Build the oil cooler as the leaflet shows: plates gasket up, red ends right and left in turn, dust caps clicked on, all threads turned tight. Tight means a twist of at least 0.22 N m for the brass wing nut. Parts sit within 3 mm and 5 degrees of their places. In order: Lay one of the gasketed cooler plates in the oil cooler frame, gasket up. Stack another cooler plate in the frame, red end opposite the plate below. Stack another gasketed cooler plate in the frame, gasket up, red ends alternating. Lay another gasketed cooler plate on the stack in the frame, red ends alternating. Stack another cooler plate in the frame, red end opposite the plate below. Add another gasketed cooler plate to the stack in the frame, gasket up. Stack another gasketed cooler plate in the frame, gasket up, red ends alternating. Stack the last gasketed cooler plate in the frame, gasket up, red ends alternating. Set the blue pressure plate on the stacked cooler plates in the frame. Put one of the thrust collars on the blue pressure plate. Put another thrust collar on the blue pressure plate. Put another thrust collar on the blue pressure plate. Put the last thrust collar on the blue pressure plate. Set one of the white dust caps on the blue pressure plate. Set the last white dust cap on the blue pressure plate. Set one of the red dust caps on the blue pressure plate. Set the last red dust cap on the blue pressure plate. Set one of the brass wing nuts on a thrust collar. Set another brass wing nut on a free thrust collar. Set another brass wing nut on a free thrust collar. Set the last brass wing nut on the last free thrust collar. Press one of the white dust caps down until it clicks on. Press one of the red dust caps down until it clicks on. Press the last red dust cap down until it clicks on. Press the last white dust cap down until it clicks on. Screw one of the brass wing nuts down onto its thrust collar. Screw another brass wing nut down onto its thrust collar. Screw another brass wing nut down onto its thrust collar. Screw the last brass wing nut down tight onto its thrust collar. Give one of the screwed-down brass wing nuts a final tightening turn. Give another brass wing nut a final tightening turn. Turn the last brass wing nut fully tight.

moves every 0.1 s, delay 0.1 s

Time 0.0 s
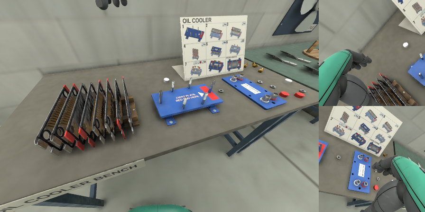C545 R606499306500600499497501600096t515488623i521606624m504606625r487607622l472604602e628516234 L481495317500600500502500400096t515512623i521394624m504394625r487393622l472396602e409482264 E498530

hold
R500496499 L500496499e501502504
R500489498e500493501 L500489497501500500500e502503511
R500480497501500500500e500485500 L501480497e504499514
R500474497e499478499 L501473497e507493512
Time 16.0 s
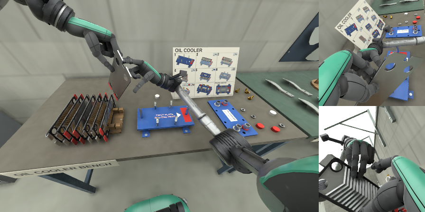C544 R474545340427500432450432554096t515490623i524604625m506604625r490540566l478539560e563581292 L467532333527594479427506432000t515460624i523446625m506447625r490457556l478458551e394523264 E486537

hold
hold
R497503495496499502500
R493506491492499503500
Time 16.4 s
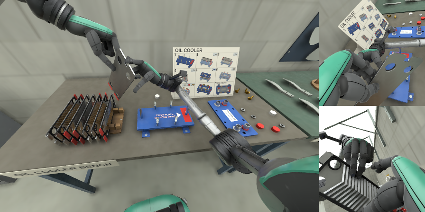C544 R474545340427500432450432554096t515490623i524604625m506604625r490540566l478539560e562582291 L467532333527594478428505431000t515460624i523446625m506447625r490457556l478458551e394523264 E486537

R490504489
R489501490498500501500
R489499489
R490499490
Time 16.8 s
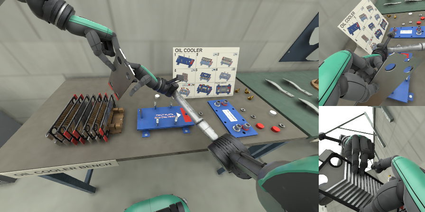C544 R470547335428493431452435558096t515490623i524604625m506604625r490540566l478539560e561585288 L467532333527594478428505431000t515460624i523446625m506447625r490457556l478458551e394523264 E486537

R494498493
hold
hold
Rt500505501i500496500m500497500
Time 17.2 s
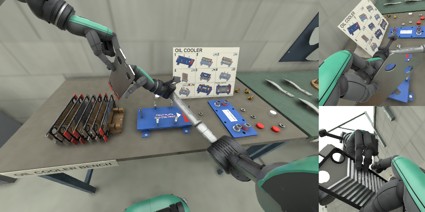C544 R467546333428493431452435558096t515490623i524604625m506604625r490540566l478539560e560586288 L467532333527594478428505431000t515460624i523446625m506447625r490457556l478458551e394523264 E486537

Rt500507501i500494500m500495500
Ri500494500m500495500
Ri500494500m500495500
Rt500497500i500494500m500495500
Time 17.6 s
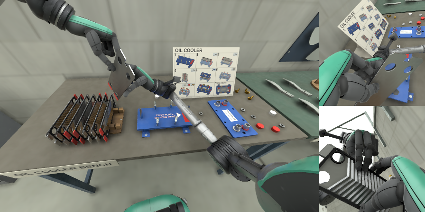C544 R468546333428493431452435558087t515495624i524597625m506598625r490540566l478539560e560586288 L467532333527594478428505431000t515460624i523446625m506447625r490457556l478458551e394523264 E486537

Ri500499500m500495500
Rm500495500
Rm500495500
Rt500502500i500497500m500499500
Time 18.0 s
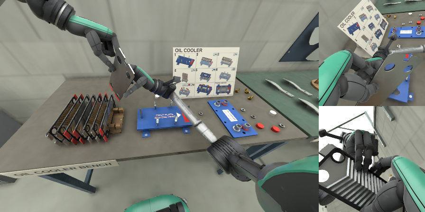C544 R468546333428493431452435558087t515492624i524596625m506593625r490540566l478539560e560586288 L467532333527594478428505431000t515460624i523446625m506447625r490457556l478458551e394523264 E486537

Rt500509502i500493501m500496500r500500498l501500498
Rt500516503i500490501m500494500r500500497l501500497
Rt500517503i500490501m500492500
Rt500517502i499489500m500491499r500500497l501500497
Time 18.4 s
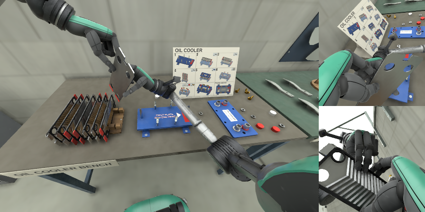C544 R468546333428493431452435558082t515496625i524593625m506593625r490540564l479539557e560586288 L467532333527594478428505431000t515460624i523446625m506447625r490457556l478458551e394523264 E486537

Rt501516502m500490499r500500497 Lt501485494
Rl501500498
Rm500491500r500500497l500500498
hold
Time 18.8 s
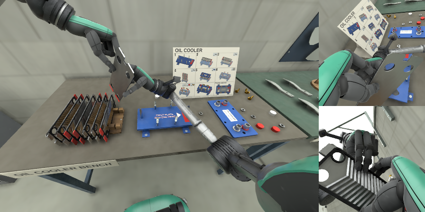C544 R468546333428493431452435558081t515496625i523593625m506592625r490540561l479539555e560586288 L467532333527594478428505431000t515460624i523446625m506447625r490457556l478458551e394523264 E486537

Ri500490501r500501497l500500498
hold
Rr500501498l500501498
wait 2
Rr500501499l500501499 Lt500492498i499504499m500504498
